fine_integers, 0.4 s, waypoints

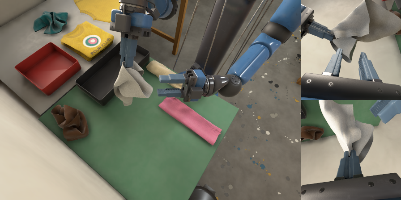R 550 -80 1134, 59 25 -77, -17 97 18, 3. L 510 18 1056, 67 -73 12, 34 15 -93, 40. Base. Camera 763 158 1503, -38 -28 -88, -60 80 1
54955,-7960,113425,-1350,24731,3035,291,51004,1793,105569,-3201,16519,-16269,4018,0,0,0

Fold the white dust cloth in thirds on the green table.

54978,-7952,113416,-1341,24733,3040,398,50424,650,105670,-3497,16061,-15804,4018,10,1,1
